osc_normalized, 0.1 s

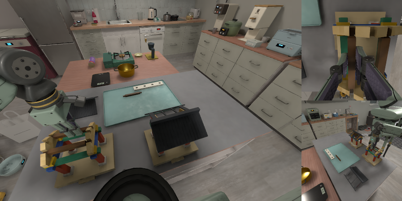R 511 176 991, 0 0 -100, -100 2 0, 13. Base. Camera 234 -25 1339, 68 -21 -70, -30 -95 0

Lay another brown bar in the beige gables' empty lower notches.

[0.000, 0.000, 0.000, 0.000, 0.000, 0.000, 0.58, 0.000, 0.000, 0.000]
